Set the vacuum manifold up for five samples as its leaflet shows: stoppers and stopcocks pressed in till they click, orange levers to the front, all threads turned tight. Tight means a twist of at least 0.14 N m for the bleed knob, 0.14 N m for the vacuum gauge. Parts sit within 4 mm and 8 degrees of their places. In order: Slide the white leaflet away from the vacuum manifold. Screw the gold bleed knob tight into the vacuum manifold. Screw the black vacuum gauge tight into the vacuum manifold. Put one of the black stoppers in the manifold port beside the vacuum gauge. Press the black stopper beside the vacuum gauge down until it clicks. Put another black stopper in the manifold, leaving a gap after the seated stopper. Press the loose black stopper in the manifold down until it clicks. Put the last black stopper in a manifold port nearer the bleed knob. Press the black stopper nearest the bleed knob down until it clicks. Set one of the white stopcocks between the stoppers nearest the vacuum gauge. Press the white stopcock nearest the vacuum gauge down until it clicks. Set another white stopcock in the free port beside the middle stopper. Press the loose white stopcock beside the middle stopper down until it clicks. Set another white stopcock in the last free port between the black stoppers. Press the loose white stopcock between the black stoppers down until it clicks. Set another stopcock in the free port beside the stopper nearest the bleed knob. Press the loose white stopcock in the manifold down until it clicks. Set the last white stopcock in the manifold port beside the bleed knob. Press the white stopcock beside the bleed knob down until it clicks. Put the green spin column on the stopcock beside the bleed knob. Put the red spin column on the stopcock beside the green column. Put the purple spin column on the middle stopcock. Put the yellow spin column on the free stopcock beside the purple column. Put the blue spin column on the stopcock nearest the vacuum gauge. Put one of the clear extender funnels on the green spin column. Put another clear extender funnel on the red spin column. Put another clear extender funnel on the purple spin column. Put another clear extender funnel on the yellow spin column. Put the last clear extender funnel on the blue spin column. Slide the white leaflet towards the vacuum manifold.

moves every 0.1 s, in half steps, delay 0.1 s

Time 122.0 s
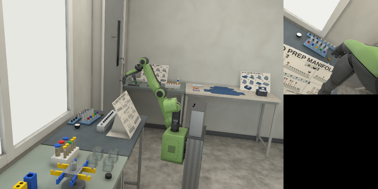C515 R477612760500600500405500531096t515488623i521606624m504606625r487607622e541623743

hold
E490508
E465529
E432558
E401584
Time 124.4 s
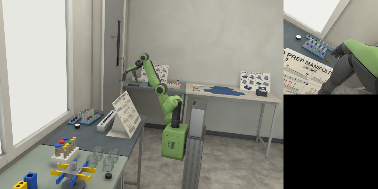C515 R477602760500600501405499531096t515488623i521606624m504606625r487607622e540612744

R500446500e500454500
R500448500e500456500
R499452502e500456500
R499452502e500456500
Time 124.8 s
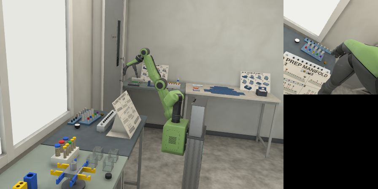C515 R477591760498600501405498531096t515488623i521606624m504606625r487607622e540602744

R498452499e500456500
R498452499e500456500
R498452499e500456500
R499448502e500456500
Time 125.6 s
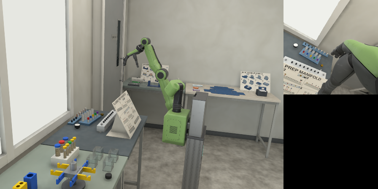C515 R477571760499600501405498531096t515488623i521606624m504606625r487607622e540582744

R498450499e500456500
R497450500e500456500
R497452500e500456500
R499452502e500456500
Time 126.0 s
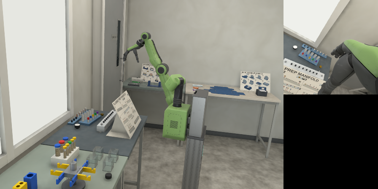C515 R477561760498600501405498531096t515488623i521606624m504606625r487607622e540572744

R500450500e500454500
R500452500e500456500
R498458499e500456500
R498468499e510456497
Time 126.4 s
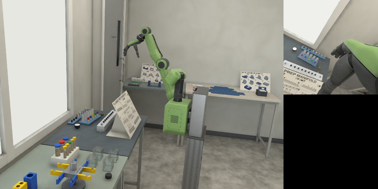C515 R477551760499600501405499531096t515488623i521606624m504606625r487607622e540562744

R498480499e510470497
R500488500e504486498
Re499498502
hold
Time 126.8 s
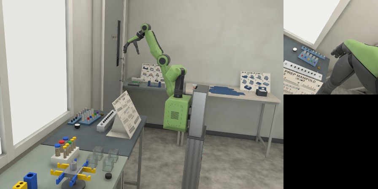C515 R477547760500600501405500531096t515488623i521606624m504606625r487607622e541558743

hold
hold
hold
R500494500e500494500
R500486500e500486500
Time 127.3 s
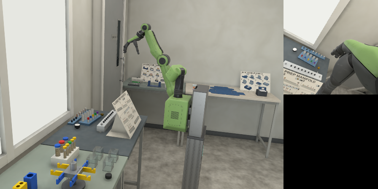C515 R477547760500600500405500531096t515488623i521606624m504606625r487607622e541558743

R500474500e500474500
R501464498e500464500
R500454500e493462502
R500446500e493460502
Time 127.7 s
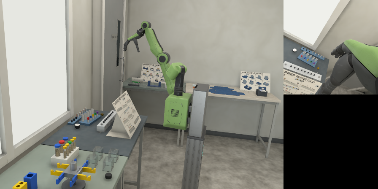C515 R477541760500600500405500531096t515488623i521606624m504606625r487607622e540551744

R497444500e497456500
R500448500e500456500
R500450500e500454500
R498450499e500456500
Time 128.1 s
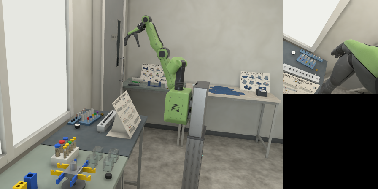C515 R477530760499600501405498531096t515488623i521606624m504606625r487607622e540541744

R498450499e500456500
R498452499e500456500
R500452500e500456500
R500450500e500456500
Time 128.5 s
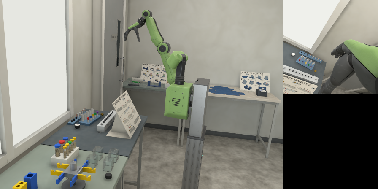C515 R477520760499600501405499531096t515488623i521606624m504606625r487607622e540531744

R499450502e500456500
R497450500e500456500
R497450500e500456500
R498450499e500456500
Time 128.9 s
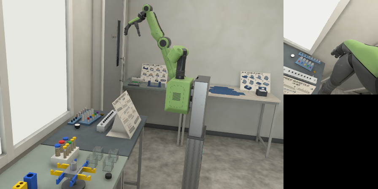C515 R477510760498600501405498531096t515488623i521606624m504606625r487607622e540521744

R498450499e500456500
R498452499e500456500
R499452502e500456500
R499458502e500456500
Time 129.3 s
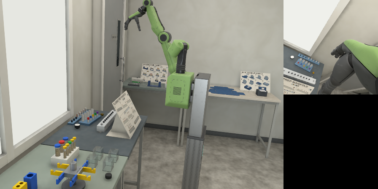C515 R477500759499600501405498531096t515488623i521606624m504606625r487607622e540511744

R499468502e510454497
R498478499e510468497
R501490498e504488498
hold
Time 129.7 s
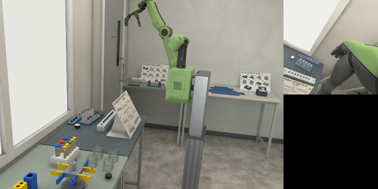C515 R477494760500600500405500531096t515488623i521606624m504606625r487607622e541504743

hold
hold
hold
hold
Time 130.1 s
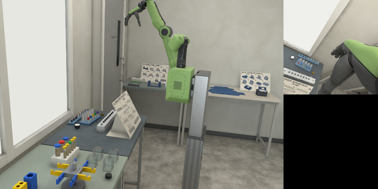C515 R477494760500600500405500531096t515488623i521606624m504606625r487607622e541504743

B500500503
B499500509
B498500517
B497500524
B497500531
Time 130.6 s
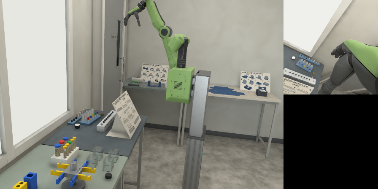C515 R475494756500600500404500528096t515488623i521606624m504606625r487607622e539504742

R498498496 B496500537
B495500544
B494500550
B494500555
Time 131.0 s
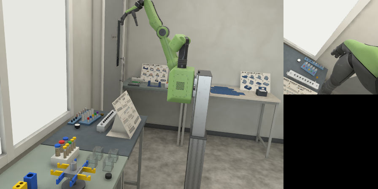C515 R469494743500600500401500517096t515488623i521606624m504606625r487607622e533505736

R503500497 B494500560
B493500566
B492499571
R499500498 B492499574
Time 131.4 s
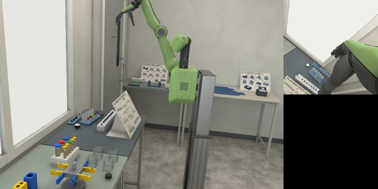C515 R464494721500600500400500498096t515488623i521606624m504606625r487607622e529505725

B492499577
B491499579
B491499583
B491499585
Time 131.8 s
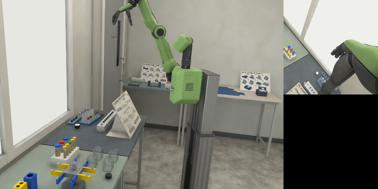C515 R463494689500600500404500472096t515488623i521606624m504606625r487607622e525505711

B491499585
B490499585
B490499585
B491499584
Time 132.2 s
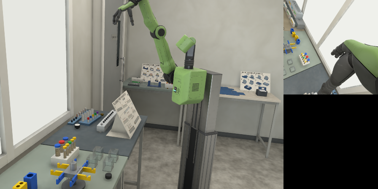C515 R469494662500600500413500452096t515488623i521606624m504606625r487607622e524505696

B491499583
B491499581
B491499579
B492499575
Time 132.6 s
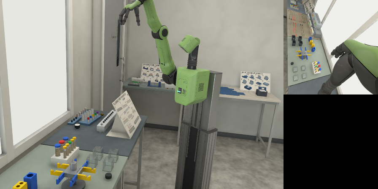C515 R483494635500600500427500432096t515488623i521606624m504606625r487607622e528505682

B493499571
B493499567
B493499564
B494499558
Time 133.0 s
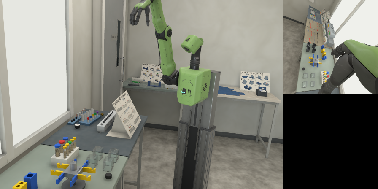C515 R499494616499600500443500418096t515488623i521606624m504606625r487607622e533505671

B495499552
B495499546
B495499541
B496500534
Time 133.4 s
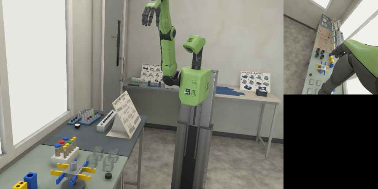C515 R514494604499600500456500410096t515488623i521606624m504606625r487607622e538505664

B497500527
R499500502 B498500520
R497500501 B499500513
R496500502 B500500507
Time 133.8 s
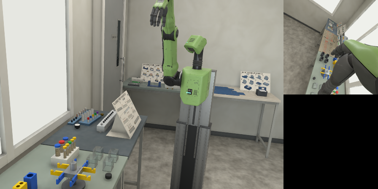C515 R522494599499600500463500407096t515488623i521606624m504606625r487607622e541505662

B496500506
B487499512
B476499522
B466499530
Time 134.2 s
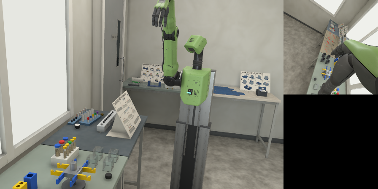C515 R525495598500600500467500406096t515488623i521606624m504606625r487607622e544505664

R510494510 B457498537
B448498547
B442497553
R500500503 B437497558
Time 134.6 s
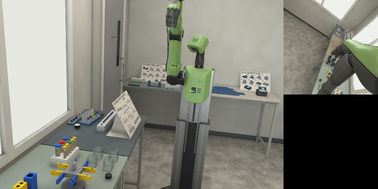C515 R545494610499600500479500402096t515488623i521606624m504606625r487607622e555505677

B434496562
R501498504 B432496564
B433496565
B435496562
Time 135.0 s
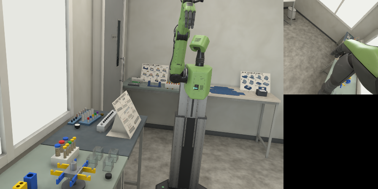C515 R570494629499600500497500400096t515488623i521606624m504606625r487607622e568505697

B438496559
B444497553
B452497545
B459498538
